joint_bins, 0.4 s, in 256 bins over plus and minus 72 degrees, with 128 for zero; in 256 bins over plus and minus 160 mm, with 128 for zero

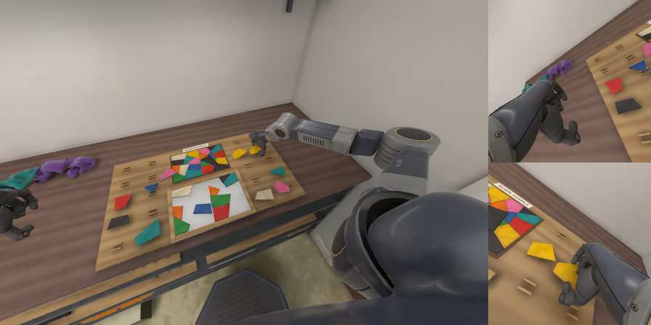R joints 56 83 -102 84 69 -42 36, 590 -259 878, -1 12 -99, 100 6 0, 25, tips 16 19 107, 16 75 107, 6 43 72, -10 40 64, -21 40 58. L joints 94 85 -77 110 72 -71 28, 433 417 1011, 0 0 -100, -98 -19 0, 31, tips 16 -15 107, 16 -78 108, 6 -44 74, -10 -40 66, -21 -39 59. Torso joints 558. Base. Camera 106 -26 1415, 61 -22 -76, -34 -94 0

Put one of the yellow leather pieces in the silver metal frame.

122 131 132 145 111 113 163 64 128 128 128 128 128 128 128 128 128 128 128 128 128 128 128 128 128 128 128 128 128 128 82 128 128 128 128 128 128 128 128 128 128 128 128 128 128 128 128 128 128 128
